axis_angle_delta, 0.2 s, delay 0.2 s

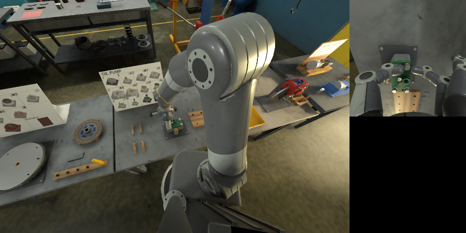R 366 269 80, 0 0 -100, 93 37 0, 15, tips 0 -20 158, 30 111 167, 0 18 160, -30 118 163. Base. Head 8 60. Camera 7 166 791, 50 7 -87, 14 -99 0

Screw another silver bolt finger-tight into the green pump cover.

position: 0.0 0.0 0.0; rotation: -0.02 0.01 1.00 2.8; gripper: 1.3; thumb: 0.0 0.3 0.0; index: 0.0 1.2 -0.9; middle: 0.0 -0.2 0.0; ring: 0.0 0.7 -0.6
base: 0.0 0.0 0.0
head: 0.0 -0.1
